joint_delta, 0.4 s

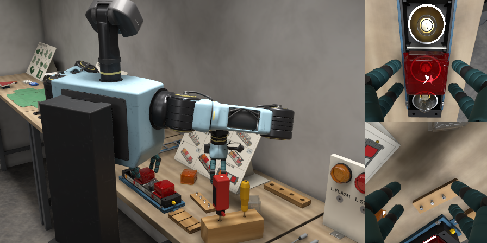R joints 76 59 -97 120 -106 77 40, 387 -203 966, 0 0 -100, -91 -41 0, 66, tips 19 -41 131, 19 41 131, -19 41 131, -19 -41 131. L joints 92 32 -121 121 -105 64 -112, 336 91 939, 0 0 -100, -92 40 1, 66, tips 19 41 131, 19 -41 131, -19 -41 131, -19 41 131. Torso joints 818. Base. Camera -893 -786 1666, 82 47 -33, 49 -87 -1

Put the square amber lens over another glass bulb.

R500500500498501500499501t500500500i500500500m500500500r500499500 L515456557432579535527501t500501500i500500500m500500500r500500500 B500500500
